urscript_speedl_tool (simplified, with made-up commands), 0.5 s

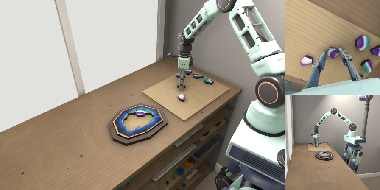R 224 715 1053, 1 100 -1, 18 1 98, 50. Base. Camera 754, -1 61 80, 100 1 0

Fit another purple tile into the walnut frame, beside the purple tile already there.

speedl(in_tool([0.038, -0.054, -0.067, 0.00, 0.00, 0.13]), a=5)
rq_move(174)
set_base([0.000, 0.000, 0.000])
